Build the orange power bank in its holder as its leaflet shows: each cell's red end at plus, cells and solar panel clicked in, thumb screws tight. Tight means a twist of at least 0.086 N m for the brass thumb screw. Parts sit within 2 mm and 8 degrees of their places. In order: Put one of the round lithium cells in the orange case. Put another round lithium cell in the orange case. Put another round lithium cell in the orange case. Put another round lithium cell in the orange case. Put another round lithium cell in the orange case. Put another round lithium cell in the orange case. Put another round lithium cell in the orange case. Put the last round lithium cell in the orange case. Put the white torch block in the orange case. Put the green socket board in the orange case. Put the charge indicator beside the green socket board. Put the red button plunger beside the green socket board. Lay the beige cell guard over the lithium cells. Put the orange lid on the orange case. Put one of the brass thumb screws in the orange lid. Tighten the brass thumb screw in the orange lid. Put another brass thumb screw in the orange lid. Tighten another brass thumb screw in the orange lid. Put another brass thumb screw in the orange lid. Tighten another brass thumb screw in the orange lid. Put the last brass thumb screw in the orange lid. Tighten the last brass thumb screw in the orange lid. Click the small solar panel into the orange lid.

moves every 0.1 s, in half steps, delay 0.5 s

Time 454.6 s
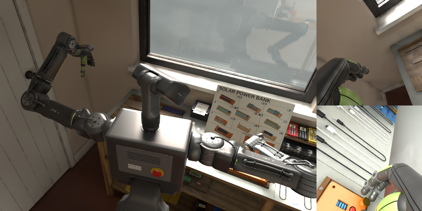C539 R635741416503600498596497472023t514528624i525566625m506568625r490541560l478540554e618661356 L406655518500600499477499403096t515512623i521394624m504394625r487393622l472396602e368655448

R503498497501428499500r500500502l501500501
R501498499501468499500l501500501
hold
Rr500500501
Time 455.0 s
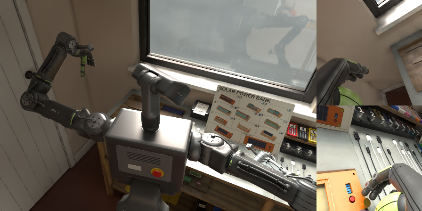C539 R635741415503600501586497552021t515529624i524565626m506565625r490541564l478539558e606652339 L406655518500600499477499403096t515512623i521394624m504394625r487393622l472396602e368654448

hold
hold
hold
R501500501
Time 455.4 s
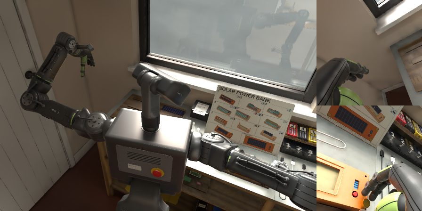C539 R635741415503600502564497577021t515529624i524565625m506565625r490541565l479539559e605645339 L406655518500600499477499403096t515512623i521394624m504394625r487393622l472396602e368654448

hold
R501500501
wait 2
R501500499499502501500t500505500i500494500m500496500
R503500497
R503500500500504500500t500505500i500494500m500496500
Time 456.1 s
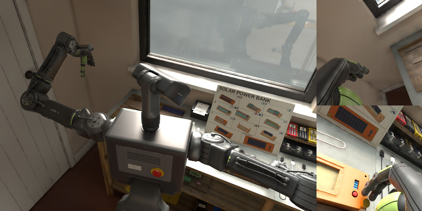C539 R635741415503600502564496576021t515529624i524565625m506565625r490541566l479539559e605645339 L406655518500600499477499403096t515512623i521394624m504394625r487393622l472396602e368654448

R501498501500504500500t500505500i499499500m500496501
Rt500504500m500496500
R500500500500508500500t500499500m500495500
R500500500500536500500t500504499i500495499m500498499
R499500501500564500500t501514495i499491497m500495497r500500498l500500499
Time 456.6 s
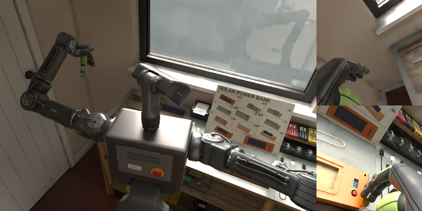C539 R635741415503600501566497575012t515533624i524560626m506561625r490541566l479539559e605645339 L406655518500600499477499403096t515512623i521394624m504394625r487393622l472396602e368654448

R499498501500576500500t502522492i498487496m500493496r500500497l500500497
R500498503500572500500t504525490i497487495m499490495
R500498503499546499500i497487495r500500497
Rt508523491i497487495r500500497l501501498
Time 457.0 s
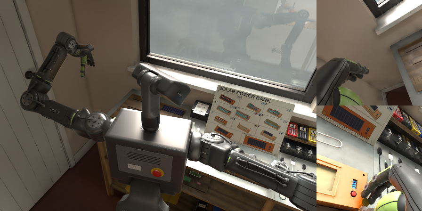C539 R635741415503600501575497567010t515534625i524560626m506557626r490541566l479539559e605648338 L406655518500600499477499403096t515512623i521394624m504394625r487393622l472396602e368654448

Rt509519493i497488496m500493497l501501498
Rt509517494i497490496m501494498r500500497l501501498
R503498500500502500500t510521492i497488495m500493497l500500498
R501498501500518500500t510523490i497486494m500492496r500501497l500500498
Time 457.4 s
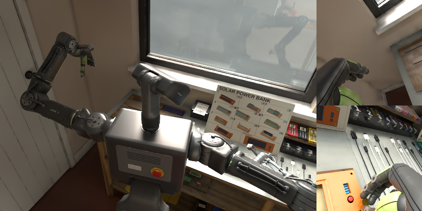C539 R635741415504600500597496525004t510538624i524558626m505556624r490540563l479539557e609657341 L406655518500600499477499403096t515512623i521394624m504394625r487393622l472396602e368654448

R500498500500532500500l500500498
R500498500500524500500r500501498l500501498
hold
Rt511523490r499501499
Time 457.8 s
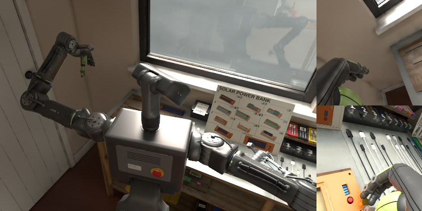C539 R635741415504600500597496523005t512537624i524558626m506556625r490540560l479540554e609657342 L406655518500600499477499403096t515512623i521394624m504394625r487393622l472396602e368654448

hold
R501498501499502501500
R501498501499518501500i495485494r500501499
R501498501500530500500
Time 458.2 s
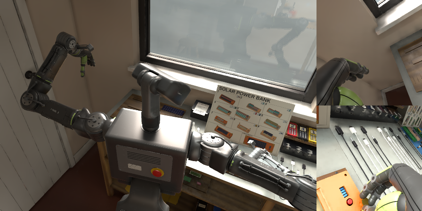C539 R635741415504600500600496508003t512538623i525558625m506555624r490541557l478541552e612659345 L406655518500600499477499403096t515512623i521394624m504394625r487393622l472396602e368654448

R501498501500522500500
R501498501500510500500t513522490
hold
Rt513523490i497483493m500496498
R500498503500502500500
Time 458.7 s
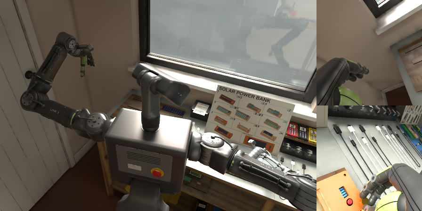C539 R635741415504600499600496500003t512538623i525558626m506555624r490542556l478541551e614660348 L406655518500600499477499403096t515512623i521394624m504394625r487393622l472396602e368654448

R500498503500516500500m500499500
R501498504500530500500
R501498504500524500500t513523490i495482492
hold
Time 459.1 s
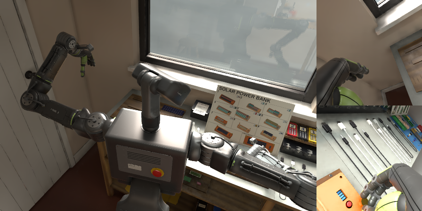C539 R635741415504600499600496492002t512538623i524559626m506552622r490543556l478541551e615660349 L406655518500600499477499403096t515512623i521394624m504394625r487393622l472396602e368654448

hold
hold
Rt508512496i499491497m500500501
Rt500501500i501500500m500501500
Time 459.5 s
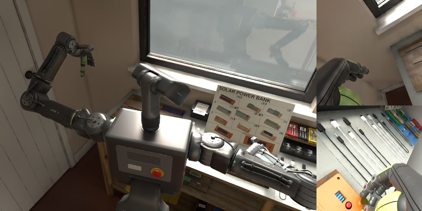C539 R635741415504600498598496479002t512538623i525559626m506551623r490543556l478541551e617661353 L406655518500600499477499403096t515512623i521394624m504394625r487393622l472396602e368654448

Rt500498500i500502500m500502500
Rt501496500i499504500m500505500
Rt502492500i500507499m500511501r500499502l500499502
Rt503491500i500506499m500514502r500497503l500499504
Rt503493500i500502499m500510502r500498506l500499503
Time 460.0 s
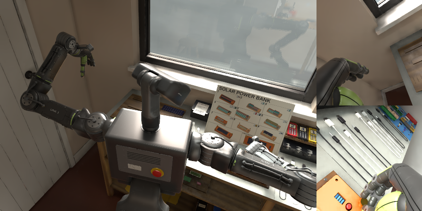C539 R635741415504600498597496477002t512538623i524560626m506551623r490543556l478541551e617661353 L406655518500600499477499403096t515512623i521394624m504394625r487393622l472396602e368654448

Rt502498501i499499501m501504502l501499505
R500488500i500499500r500500503
R499470501i500499500r500500502l501499504
R485464524500490500500r500500502l500500502e497506497
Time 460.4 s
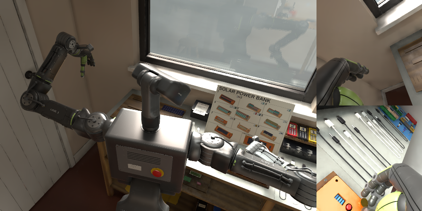C539 R635741415504600499597496477015t512532624i524565625m506559623r490542557l478541552e617661353 L406655518500600499477499403096t515512623i521394624m504394625r487393622l472396602e368654448

R462476558500472500500r500500502
R441488594499456501500r500500502l500500501
R427496614499446501500r500500502
R419500620500442500500
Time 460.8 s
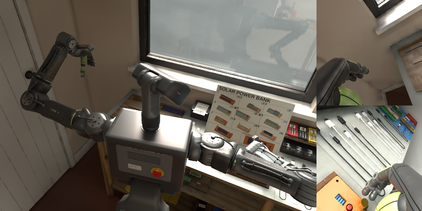C539 R635739415504600498597496477023t515528625i524566625m507565625r490540563l479539557e616661352 L406655518500600499477499403096t515512623i521394624m504394625r487393622l472396602e368654448

R413500620500440500500
R412498615501440501500
R410498608501442501500
R409500601501442501500e505502606
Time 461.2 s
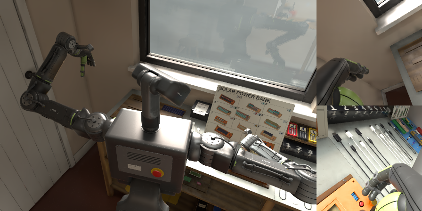C539 R625734430504600499600496501022t515528625i524565625m507565625r490540565l478539559e622662365 L406655518500600499477499403096t515512623i521394624m504394625r487393622l472396602e368654448

R405498594501442501500
R402496589500440500500
R399498580500440500500
R395498573501440501500e477500589
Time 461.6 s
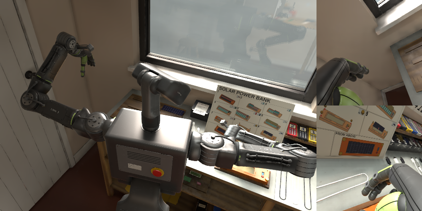C539 R606734455504600501589496545022t515528625i524565625m507565625r490540566l478539560e627665389 L406655519500600499477499403096t515512623i521394624m504394625r487393622l472396602e368654448

R393498566501442501500e471498587
R390498560501442501500e470494582
R387498552500442503500
R384498546500440503500
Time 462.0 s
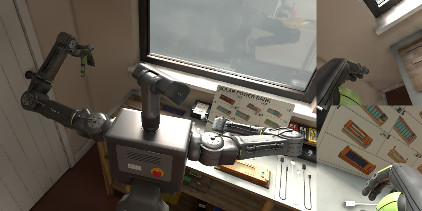C539 R585735476503600501561497579022t515528625i524565625m507565625r490540566l478539560e624665412 L406655519500600499477499403096t515512623i521394624m504394625r487393622l472396602e368655448

R382494544501440501500e454492575
R384500538501444501500e446494575
R393504532501448501500e445496567
R411512525501456501500e450506554
